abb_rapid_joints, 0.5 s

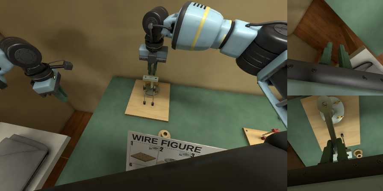R joints 125 23 -91 77 -86 92 -105, 593 -122 200, 0 0 -100, -35 -94 0, 11. L joints 124 49 -96 97 93 -88 -33, 539 281 162, -1 0 -100, -99 -17 1, 17. Torso joints 371. Base. Head -10 52. Camera 201 -13 534, 61 -11 -79, -17 -98 0
T_ROB_R: MoveAbsJ [124.7,22.8,-91.4,76.7,-85.6,91.6,-105.4], vmax, fine, tool0;
T_ROB_R: g_MoveTo 11.1;
T_ROB_L: MoveAbsJ [123.6,49.2,-95.6,96.5,92.7,-87.7,-33.3], vmax, fine, tool0;
T_ROB_L: g_MoveTo 17.0;
Set_torso [371.3];
Set_base [0.0,0.0,0.0];
Set_head [-9.9,52.0];

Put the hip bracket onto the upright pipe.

T_ROB_R: MoveAbsJ [124.5,23.4,-91.2,78.6,-85.5,91.3,-104.5], vmax, fine, tool0;
T_ROB_R: g_MoveTo 0.4;
